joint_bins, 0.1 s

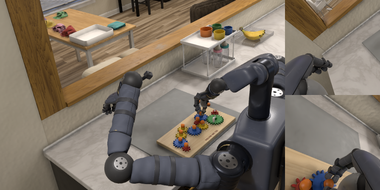R joints 94 78 -101 134 -132 78 -96, 449 -325 69, 0 0 -100, 92 -38 0, 11, tips 15 33 125, 24 59 126, 6 60 125, -10 43 56, -22 42 51. L joints 104 42 -68 103 77 -95 51, 540 159 320, 0 0 -100, -99 13 0, 96, tips 15 12 123, 21 -106 124, 4 -106 125, -13 -107 122, -28 -104 102. Torso joints 717. Base. Camera -274 998 1109, 55 -66 -52, -80 -59 -10

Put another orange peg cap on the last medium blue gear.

128 128 128 128 128 128 128 0 128 128 128 128 128 128 128 128 128 128 128 128 128 128 128 128 128 128 128 128 128 128 255 128 128 128 128 128 128 128 128 128 128 128 128 128 128 128 128 128 128 128
